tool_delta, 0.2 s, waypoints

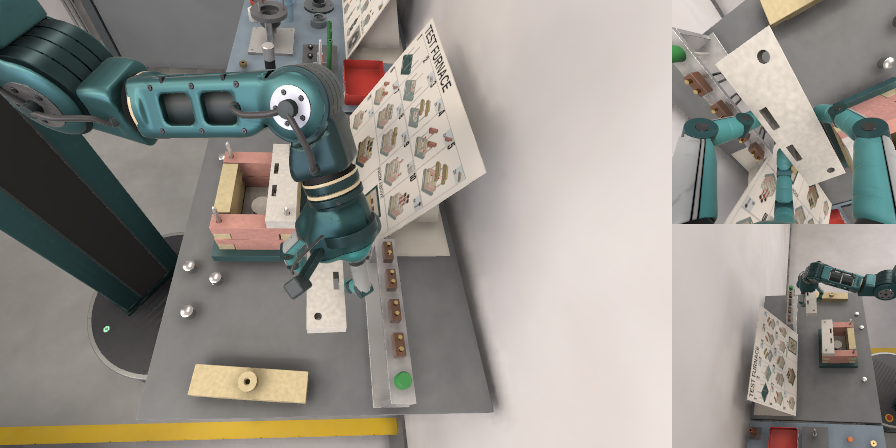R 22 434 203, 1 100 0, -54 1 84, 59, tips 0 -35 151, 39 23 153, -29 17 151. Base. Camera 605, 4 85 53, 100 -5 0

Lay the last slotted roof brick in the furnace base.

R512559482499501500485t500507498i479488494m513492495 B500500500
